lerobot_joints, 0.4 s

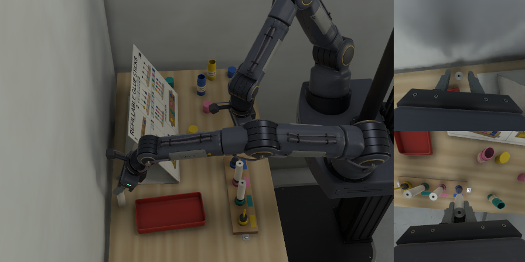R joints -37 44 -1 97 -19 53 41, 410 40 175, 0 0 -100, 16 -99 0, 22. L joints -1 75 2 30 -20 46 -6, 799 167 118, 48 -10 -87, -20 -98 0, 42. Torso joints 557. Base. Camera 636 1059 1430, -6 -64 -77, -100 7 1
{"right_j1.pos": -37.4, "right_j2.pos": 43.8, "right_j3.pos": -1.1, "right_j4.pos": 96.8, "right_j5.pos": -19.3, "right_j6.pos": 53.3, "right_j7.pos": 40.7, "right_grip.pos": 20, "left_j1.pos": -0.8, "left_j2.pos": 75.4, "left_j3.pos": 2.2, "left_j4.pos": 30.2, "left_j5.pos": -20.2, "left_j6.pos": 46.4, "left_j7.pos": -5.5, "left_grip.pos": 39, "t1.pos": 556.9, "forward.pos": 0.0, "left.pos": 0.0, "turn_left.pos": 0.0}

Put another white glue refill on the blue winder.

{"right_j1.pos": -37.4, "right_j2.pos": 44.9, "right_j3.pos": -1.2, "right_j4.pos": 96.6, "right_j5.pos": -19.4, "right_j6.pos": 52.2, "right_j7.pos": 40.9, "right_grip.pos": 0, "left_j1.pos": -0.7, "left_j2.pos": 76.2, "left_j3.pos": 2.2, "left_j4.pos": 29.6, "left_j5.pos": -20.2, "left_j6.pos": 45.8, "left_j7.pos": -5.5, "left_grip.pos": 39, "t1.pos": 556.9, "forward.pos": 0.1, "left.pos": -0.1, "turn_left.pos": 0.0}
